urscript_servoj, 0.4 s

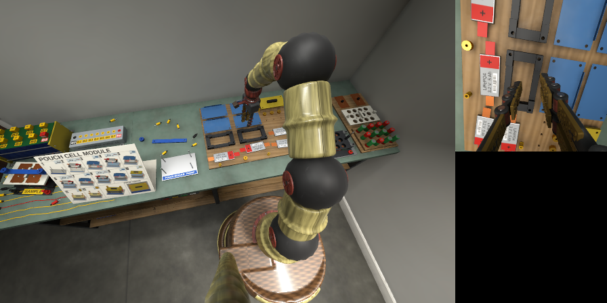R joints -1 25 26 90 1 40 73, 622 20 139, -1 1 -100, 95 31 -1, 32. Torso joints 271. Camera 42 186 942, 45 -4 -89, -9 -100 0
servoj([-0.0256, 0.4341, 0.4568, 1.5636, 0.0203, 0.6904, 1.2678])
rq_move(193)
set_torso([0.271])

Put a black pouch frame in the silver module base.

servoj([0.0277, 0.5412, 0.4752, 1.4902, 0.0027, 0.6337, 1.4321])
rq_move(206)
